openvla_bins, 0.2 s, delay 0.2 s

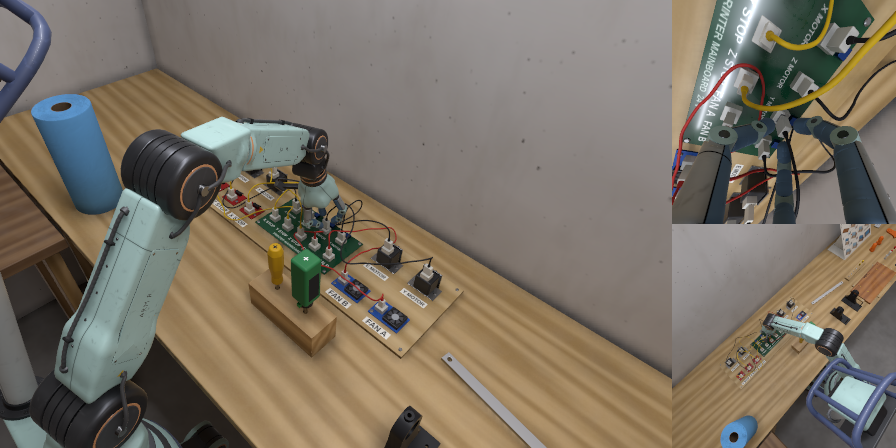R -26 -14 1113, 15 59 79, 66 -66 37, 26, tips 0 -20 147, 18 11 146, -18 11 147. Base. Camera 1679, 4 -73 -69

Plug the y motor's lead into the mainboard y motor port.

128 127 127 126 127 129 15 128 132 127 125 127 128 131 126 127 128 128 128
